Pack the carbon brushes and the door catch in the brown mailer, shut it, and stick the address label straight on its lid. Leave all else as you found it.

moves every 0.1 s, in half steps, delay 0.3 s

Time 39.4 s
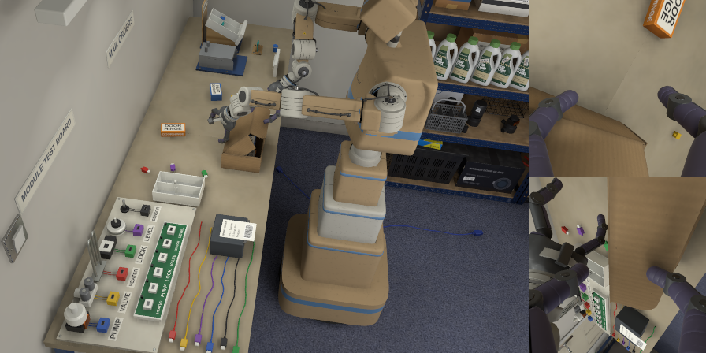C544 R519807645440576476580560491056t500464646i500536647e557735712 L478832649462583540456445571078t500547646i500453647e545750588

R496532500500500496500
R496532500500500494500 Li500496500
R495532502498500493500i500501500
R497534501498500493500
R502534501499500491500t500501500 Li500496500
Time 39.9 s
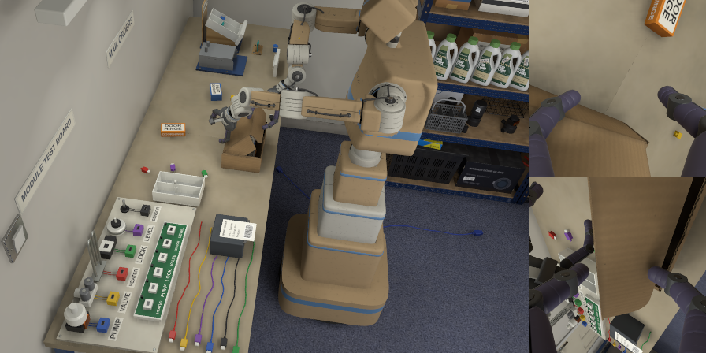C544 R518816645445580475583555491057t500464646i500538647e557741713 L479833649462583540456445571076t500548646i500455647e544750587

R504536500500498489500t500504500i500495500 Li500495499
R504536500500500489500i500494500
R504530500499500491500
R504522500498500493500
R502514501
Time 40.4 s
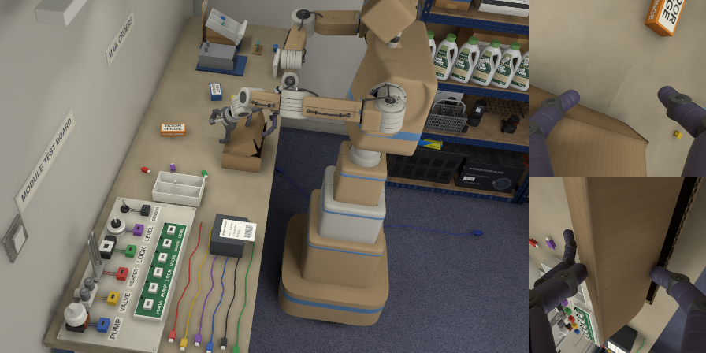C544 R517826645452584475588547491060t500463646i500540646e558747714 L479833649462583540456445571076t500548646i500454647e544750587

Li500495500
R500504500501500498500
hold
Li500495499
Rt500501500i500495500
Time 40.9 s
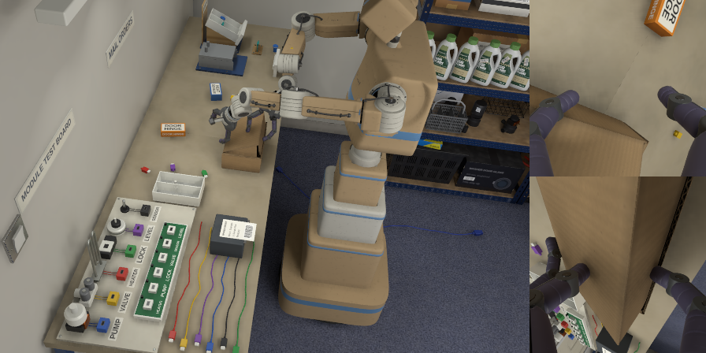C544 R518831645456586474590543490058t500465646i500539647e558750714 L479833649462583540456445571077t500548646i500454647e544750587

R504500500498500493500i500498500
R508500501499500487500t500499500i500501500
R513504499499498480500t500497500i500503500
R518508498498498476500t500495500i500506500
R518512498498498476500t500491500
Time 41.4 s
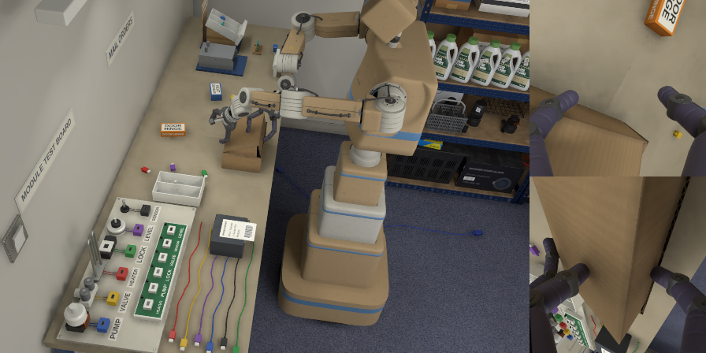C544 R518831645458587474591541490058t500465646i500540647e558750713 L479833649462583540456445571077t500548646i500453647e545750587

R518514498498498482500t500491500
R516518497498500489500t500493501
R513518499500500494500t500495501 Li500495500
R511518498
R509516499t500499500
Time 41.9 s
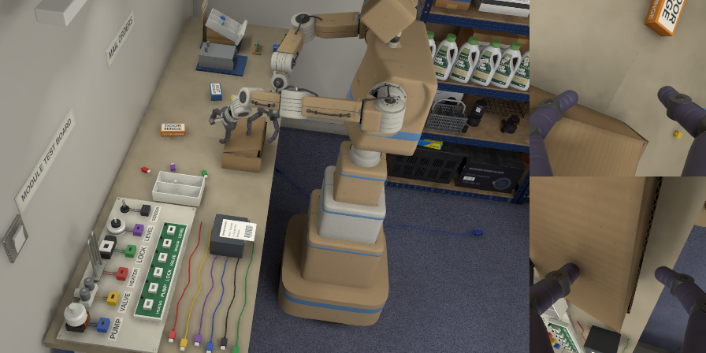C544 R522834645474592471597525491075t500454645i500545647e558750712 L479833649462583540456445571078t500548646i500453646e544750587

R505512498t500501500
R504508500t500503500
R504504500t500504500
Rt500504500
Rt500505500 Li500496500
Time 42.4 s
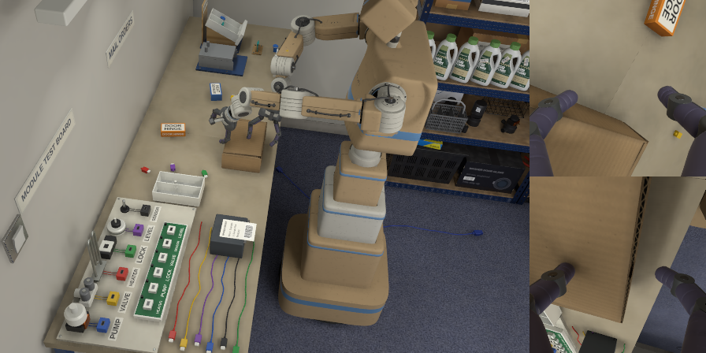C544 R523838644475593472597523491078t500450646i500545647e558753712 L479832649462583540456445571078t500548646i500452647e544749587

Rt500506500
R504500500t500507501 Li500497500
R505488498 L501488498
R507474498t500508500 L497474497i500497499
R504456501500498500500t500504500 L492454493i500500499
R497444507502494501500t500503500i500494500 L493446480t500495500i500505500
R485448516505484504500t500512500i500488500 L502456454501498498500t500489499i500512500
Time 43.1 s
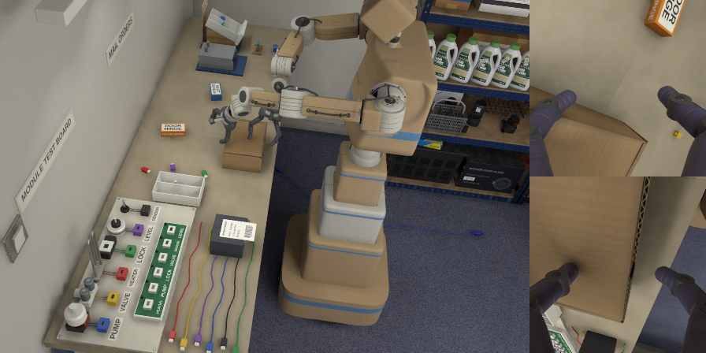C544 R523837644475593472597523491073t500455647i500545647e558753712 L478831649462583540456445571080t500548646i500450647e544749587

R473460526506474507500e497460514 L517470427t500490500i500513501
R464472533507468509500t500512500i500488500 L533486408504496500500t500491500i500512500
R458478538508464512500t500506500i500488500 L541494396506494500500t500489500i500512500
R458482538510464512500t500506500i500493500 L547498392510494502500t500493500i500508500
R460482538510464512500t500504500i500494500 L548496394511492504500t500497499i500506499e524494374
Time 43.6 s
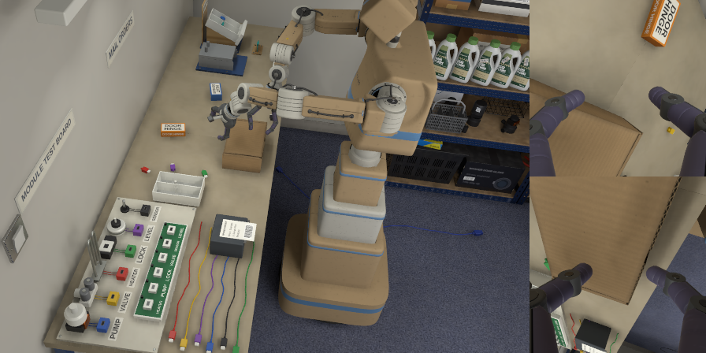C544 R519826649476593471596527505050t500468646i500535647e557744715 L479822638462583540455445570059t500538646i500461647e541740576

R459482540509464510500t500504499i500496499 L551496398512490507500t500496500i500504500e535496379
R456482543508464512500t500504499i500494499 L555496395514488508500i500504499
R459484540508464512500t500501500i500498500 L556496397516488508500t500496499i500504499
R459482540510464512500 L554496396515488510500t500499500i500502500
R462482537508466512500 L553496398517488511500t500498500i500504500e592536393
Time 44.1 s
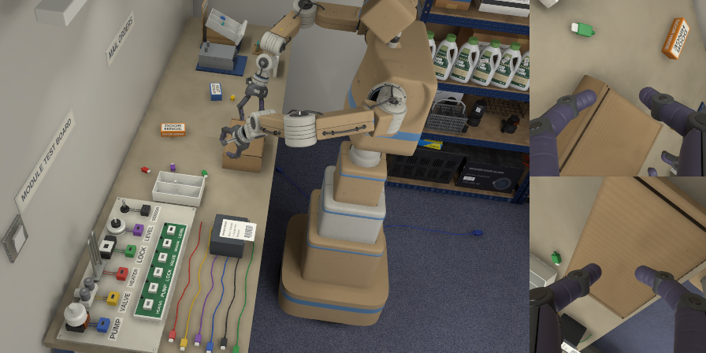C544 R508822659476593471586534539031t500477646i500524647e558738718 L491821610455577545452437561039t500528646i500472646e545737541

R466484534507470509500t500499500 L554498396517488511500t500499500i500501500
R478490524506480507500 L554498396517488513500t500501501i500500501
R490492515504488506500 L555498401518488513500
L556498397518486513500t500501500
L553498398518486513500
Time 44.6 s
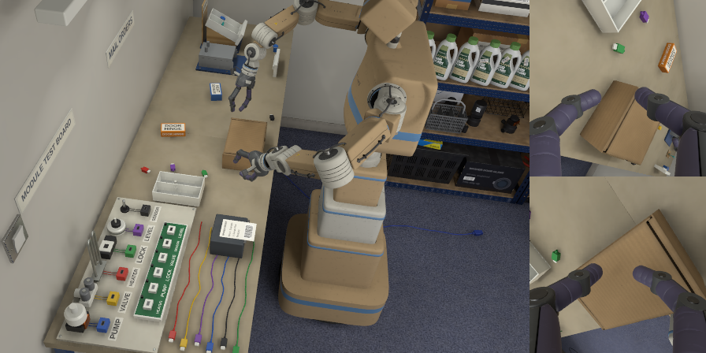C544 R497818668477593471567537565029t500477646i500523647e558734718 L504820583443565549452424545032t500525646i500476646e568743510

L554502396518486513500
L551502398518486513500
L551504399517488513500
L549508399517488513500
L547510398517488511500
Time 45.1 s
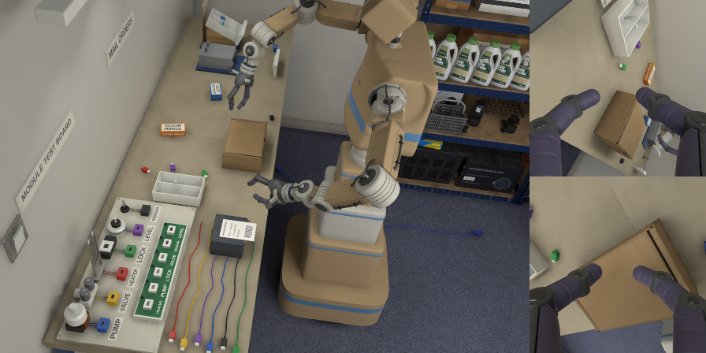C544 R496818669476593472564537567030t500476646i500523647e558733718 L517820555429550550457413525034t500526646i500475647e596745496

R501498503 L544512399515488510500
L537510418512490509500
L527508440508492507500e480528507
L516504468e489524507
L509502488e497514503
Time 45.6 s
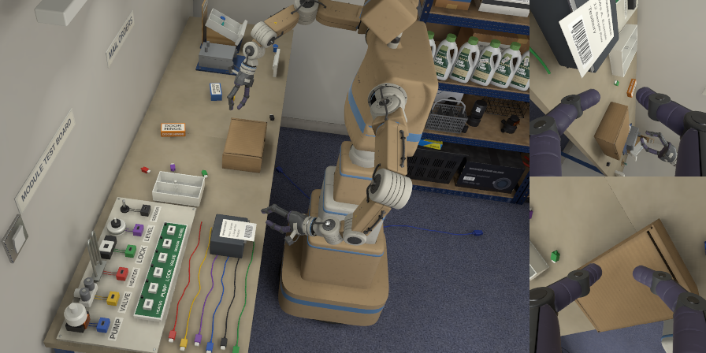C544 R496818669476593472564537567030t500476646i500523647e558733717 L528822530420536548463408509034t500526646i500475647e604745494

hold
L501498503
hold
hold
hold
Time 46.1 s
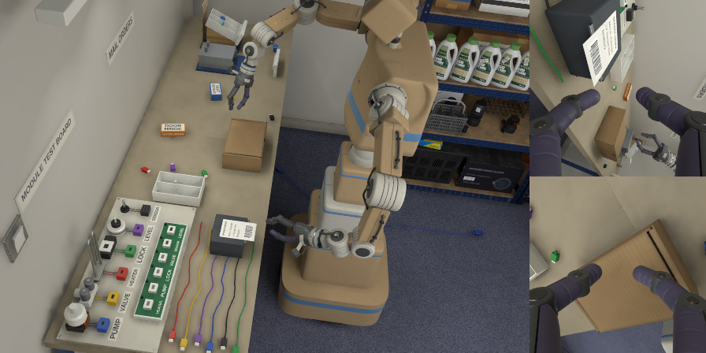C544 R496818669476593472564537567030t500476646i500523647e558733717 L531824521418532547466406505034t500526646i500475647e602748495

hold
L501496503
R503498503
L501496503
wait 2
Rt500505500i500495500 L499504504502500501500
L493516506
Rt500505500i500494500 L486532510
Rt500505500i500494500 L478542513
Rt500505500i500494500 L475546514
